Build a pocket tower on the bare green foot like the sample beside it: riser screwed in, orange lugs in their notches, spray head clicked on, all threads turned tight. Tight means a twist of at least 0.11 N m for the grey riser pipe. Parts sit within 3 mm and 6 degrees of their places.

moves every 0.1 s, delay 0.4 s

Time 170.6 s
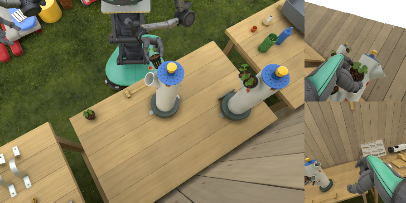C571 R373655371578562491502482402042t515508625i515585625m506544574r490540566l478539560e347696450 L504699375505503400410544497033t515486624i515421625m506454563r490457556l478458551e552733461

hold
hold
hold
L504505496498501500500
L507510492497502500500
L509513490
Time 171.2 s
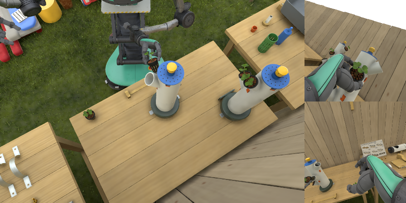C571 R373655371578562491502482402042t515508625i515585625m506544574r490540566l478539560e347696450 L503702372504501400411545497033t515486624i515421625m506454563r490457556l478458551e551733460

L508512489499501500500
L508513489
L507513489
L507512490
L506509491
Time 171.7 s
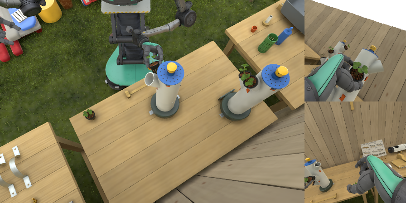C571 R373655371578562491502482402042t515508625i515585625m506544574r490540566l478539560e347696450 L506706369502499400411545498033t515486624i515421625m506454563r490457556l478458551e553732460

L503505494
L501503498
L500501500
hold
hold
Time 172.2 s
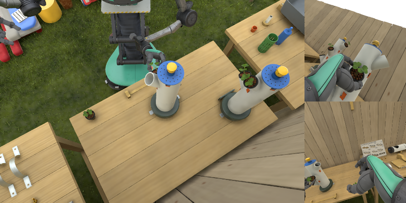C571 R373655371578562491502482402042t515508625i515585625m506544574r490540566l478539560e347696450 L509712364501498400411545498033t515486624i515421625m506454563r490457556l478458551e554732460

L501499501
L502499502
L503499502499499499500
L502499502
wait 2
L499500500
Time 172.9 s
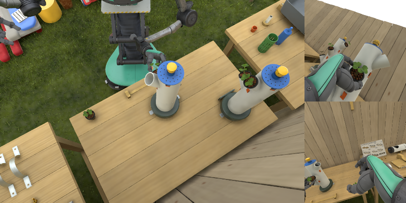C571 R373655371578562491502482402042t515508625i515585625m506544574r490540566l478539560e347696450 L509712364501498400411545498033t515486624i515421625m506454563r490457556l478458551e555731460

L499500499
hold
L500499500
hold
hold
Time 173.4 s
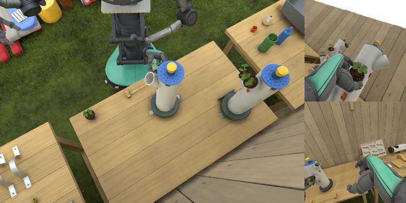C571 R373655371578562491502482402042t515508625i515585625m506544574r490540566l478539560e347696450 L510712364502498400411546497033t515486624i515421625m506454563r490457556l478458551e555732460

R504510496501503500500t500497500i500504500 L500500500t501488499i501511499
R508522491501507500500t500491500i500509500 L500501500t500496500i500504500
R513535486502510500500t500488500i500512500 Lt500501500i500499500
R516543483503512500500 L500500502t500501500i500499500
R518549481503513500500 L500499513t500502500i500498500e506498505
R518550481503513500500 L501500525t500502500i500498500e510497512
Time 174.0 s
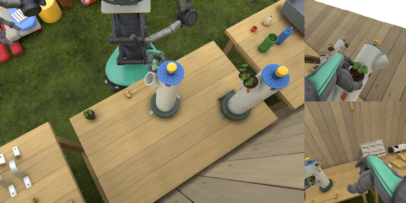C571 R374657370578562490501483401043t515507625i515586625m506544574r490540566l478539560e347697451 L510712364502498400411546497033t515486624i515421626m506454563r490457556l478458551e555731460

R518550482503513500500 L507503534502500502500t500505500i500494500m500501502r500501502l500501501e514495520
R519550483503513500500 L515507535505499504500t500510500i500490500m500501505r501503503e518492525
R519551483502512499500 L531511526508497507500t500510500i500489500m500500506r500501506l501502505e524486525
R518551483502512499500 L545515511511496510500m500500506r500501504l501501504e529480521
R518552483503511500500 L552511493512498511500m500500505e533474513
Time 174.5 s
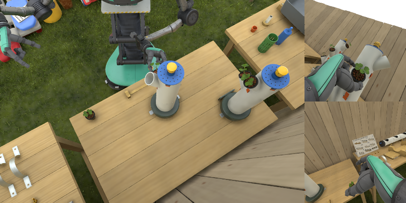C571 R381679361575562477480487403061t515495625i515598625m506544574r490540566l478539560e354711457 L510712369502498400411546497038t515489625i514418626m506454563r490457556l478458551e557731462

R517552483503511500500 L552504479512500510500m500501505r500499504l501501503e533470505
R516553484502511499500 L549496469511502509500r500499504e531468497
R516553485502511499500 L546492463510503508500l501501502e527468493
R516553485502511499500 L544492460509503507500r500500502l500500502e523469491
R515552485502510499500 L543494458510504507500r500501501
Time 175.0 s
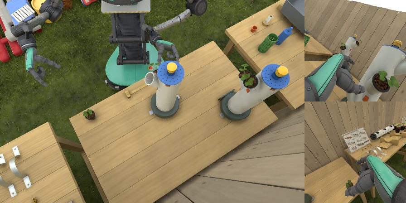C571 R391707351568563464459493409061t515495625i515598625m506544574r490540566l478539560e364724464 L529718376503515401405532502055t515500625i514406626m506456571r490460561l478460556e573719473

R514554486503510499500 L542500458512505508500
R514554487503510500500 L540506460515506509500
R513551487502510500500 L535514465516505508500
R512546487502509499500 L527519472516505508500
R509535490501507499500 L517519481513504506500e502494489
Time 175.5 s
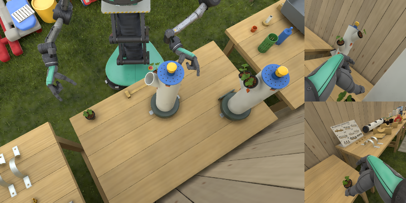C571 R398731344563563455444496417061t515495625i515598625m506544574r490540566l478539560e375732466 L550717359495530405403520511054t515501625i514406626m506456574r490459566l479461559e583706470

R506523494501505500500 L510515489509503504500
R502512497 L505508495505501501500
hold
L500500500
L500500500500500500500
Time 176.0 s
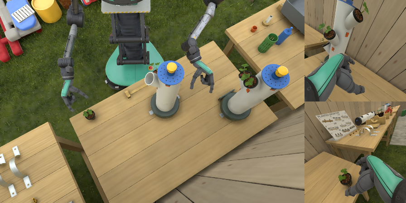C571 R405757336556564448432500427061t515495625i515598625m506544574r490540566l478539560e393739464 L565725343481553417403502524054t515501625i514406626m506456574r490460566l479461559e587699464

R500500500
hold
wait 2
R507509493t500504500i500494500e503500494
R515518486499501499500e503499488
R519521483t500504500i500495500e505498485
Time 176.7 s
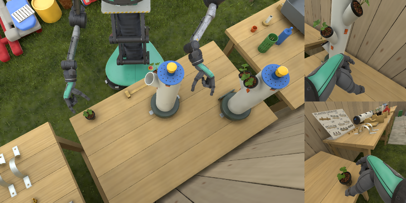C571 R405759336555564447430501428061t515495625i515598625m506544574r490540566l478539560e394739464 L566727342480555419403500524054t515501625i514406626m506456574r490460566l479461559e586699464

R517519484t500503500i500495500e505498484
R514516486t500503500i500495500e503497485
R511513489t500503500i500495500e503498488
R507507494t500503500i500495500
Rt500503500i500495500
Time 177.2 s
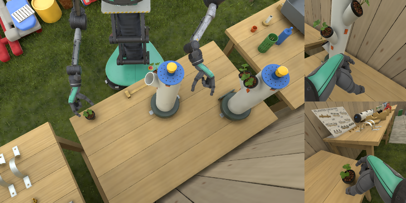C571 R411765330555563446430501429053t515500625i515592625m506544574r490540566l478539560e395738460 L566727342480555419403500524054t515501625i514406626m506456574r490460566l479461559e586699464

R500500500t500503500i500495500
Rt500503500i500495500
Rt500503500i500495500
Rt500503500i500495500
Rt500503500i500495500
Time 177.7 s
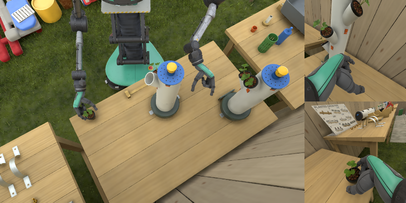C571 R415770327555563446430501429044t515505625i515583625m506544574r490540566l478539560e396738455 L566727342480555419403500524054t515501625i514406626m506456574r490460566l479461559e586699464

Rt500503500i500495500
Rt500500499i500499500
Rt500505500i501494499m500500499r500500499l501500499
Rt500512499i501489498m500500497r500500497l501500497
Rt501515500i501486498
Rt501514499i501487498m500500497r500500497l501500497
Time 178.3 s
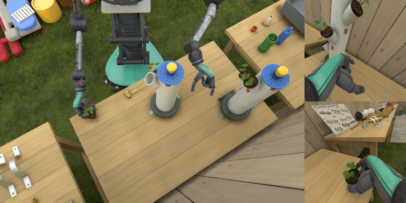C571 R415770327555564446430500429037t515508625i515576625m506544574r490540566l478539560e396738455 L565727342480555419403500524054t515501625i514406626m506456574r490460566l479461559e586699464

Rt501516499i502485498m500500497r500500497l501501497
R500497500i502485497m500500497
R500487500m500500497r500500497l500500498
R502473501500499500500m500500497l500500498
R507461502498496499500m500500497r500501497l500500498
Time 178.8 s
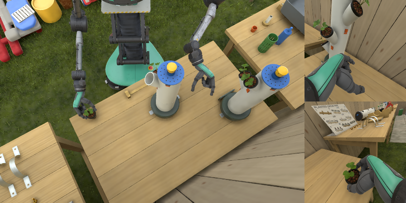C571 R415770327555564446430500429035t515510625i515575625m506544571r490540563l479539557e396738455 L565727342480555419403500524054t515501625i514406626m506456574r490460566l479461559e586699464

R513454503496492498500
R520453503494488496500m500501497l500501499
R526453504493485494500
R529455504492483493500r500501499l500501499
R530455504492482493500
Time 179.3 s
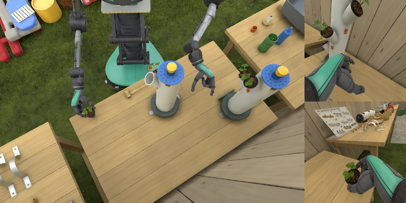C571 R416761327557563447431500427035t515509625i515574625m506544566r490540558l479540553e395737455 L565727342480555419403500524054t515501625i514406626m506456574r490460566l479461559e586699464

R530456504492482493500e474485485
R529455504493482492500r499501499l500501499
R528456503494482491500
R527456502494482491500
R526457501494483491500
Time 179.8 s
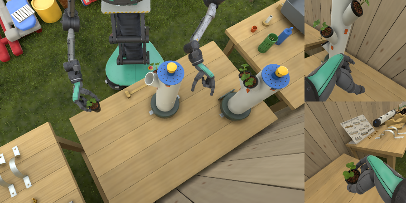C571 R429737329574551457452496413035t515509625i515574625m506545563r490542557l478541551e385733452 L565727342480555419403500524054t515501625i514406626m506456574r490460566l479461559e586699464

R526456501494483491500
R527457501495482490500
R528458501496482490500
R529459502496483490500
R531460503497483490500
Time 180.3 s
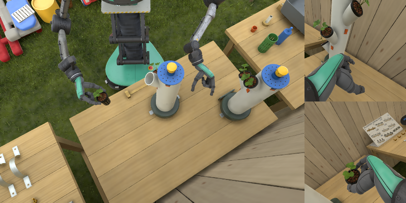C571 R446712331592534480482489402035t515509625i515574625m506545563r489542556l478542551e376724439 L565727342480555419403500524054t515501625i514406626m506456574r490460566l479461559e587699464

R533461504498483489500
R534462505498483489500
R535464506498483489500t502516498r500501500
R536465506499483489500
R539470507500484489500e526483479
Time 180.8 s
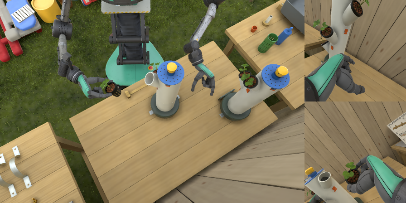C571 R459693333598519505508484402035t515509625i515574625m506545563r489542556l478542551e384720429 L565727342480555419403500524054t515501625i514406626m506456574r490460566l479461559e586700464

R539478507500487491500e518481482
R531493505501492494500e512489490
R520504503
R510508502
R504504501500500500500
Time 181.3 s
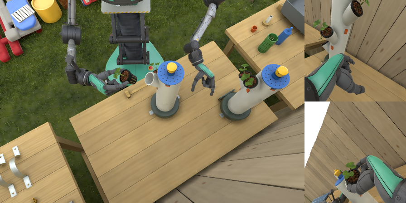C571 R478674337594500534533477408035t516509624i515574625m506545563r490543556l478542551e399714416 L566727342480555419403500524054t515501625i514406626m506456574r490460566l479461559e586700464

hold
hold
R500499500
hold
hold
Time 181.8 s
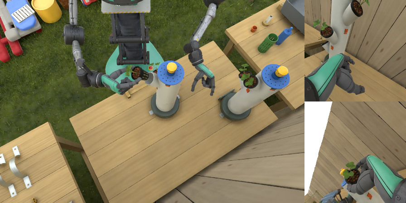C571 R488674339591495541539476411035t516509624i515574625m506545563r490543556l478542551e404711414 L565727342480555419403500524054t515501625i514406626m506456574r490460566l479461559e586699464

R505504497500501498500
R511509495499501496500
R514513497
R514514500500500498500
R514514502
R513514503
R512512503
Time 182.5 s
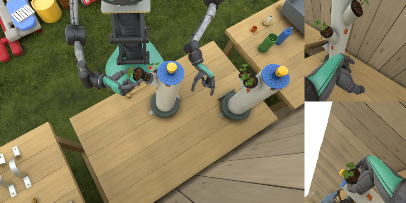C571 R490676337591492540537474411035t516509624i515574625m506545563r490543556l478542551e408712414 L565727342480555419403500524054t515501625i514406626m506456574r490460566l479461559e586699464

R511511502
R507507501
hold
R500500500
R500500500
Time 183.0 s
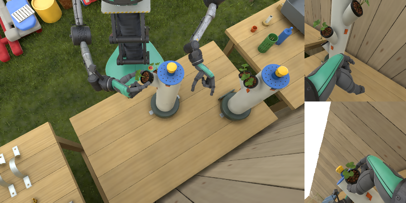C571 R497682338591491540537474411035t516509624i515574625m506545563r490543556l478542551e412714415 L565727342480555419403500524054t515501625i514406626m506456574r490460566l479461559e586699464

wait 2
R500500500t500508500i500492499
Rt501500500i500499500
Rt500499500i500501500
R498500500t500499500i501502500
R489501496t500499500i501502500
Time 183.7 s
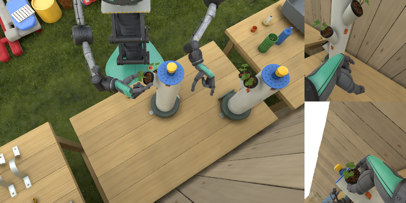C571 R499684338591491540537474411035t516509624i515574625m506545563r490543556l478542551e413714416 L566727342480555419403500524054t515501625i514406626m506456574r490460566l479461559e586699464

R477501490t500498500i500502500
R466501486t500493500i500511500m500499504r500498503l501499503
R459501486500499500500t499489500i499516500m500498507r500497504l500499503
R453501491t499492500m500499507r500498507l501498506
R451500496500500500500t499498500i500507500m500500506l500499503e474499502
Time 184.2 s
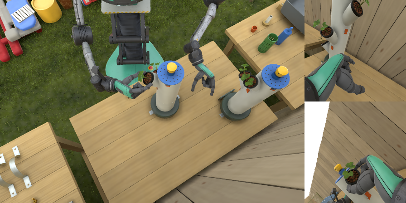C571 R497685338591491540537474411039t516507624i515577625m506545563r490543556l478542551e413714415 L566727342480555419403500524054t515501625i514406626m506456574r490460566l479461559e586699464

R459500499t500502500m500501504r500499503e476501504
R471499500r500500502l500500502
R486499501500500500500m500500502r500500502
R496499500
Rr500500502l501500502
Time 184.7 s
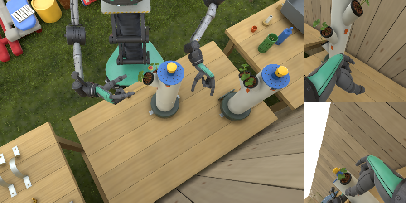C571 R474686332591491540537474411056t515497624i515594626m506543572r490540563l478540556e401712415 L566727342480555419403500524054t515501625i514406626m506456574r490460566l479461559e586699464

hold
hold
hold
hold
hold
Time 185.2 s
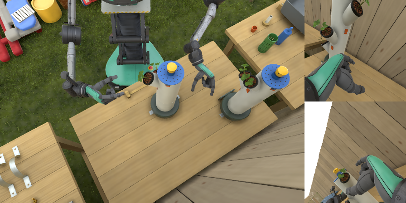C571 R469686332591491540537474411055t515499624i515595626m506543574r490540566l478539559e400713415 L566727342480555419403500524054t515501625i514406626m506456574r490460566l479461559e586699464

hold
hold
hold
hold
hold
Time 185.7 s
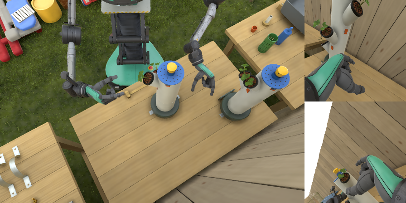C571 R469686332591491540537474411055t515499624i515595626m506543574r490540566l479540559e400713415 L566727342480555419403500524054t515501625i514406626m506456574r490460566l479461559e586699464

hold
hold
hold
hold
hold
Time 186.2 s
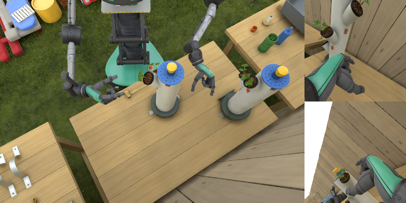C571 R469686332591491540537474411055t515499624i515595626m506543574r490540566l479540559e400713415 L566727342480555419403500524054t515501625i514406626m506456574r490460566l479461559e586699464

done
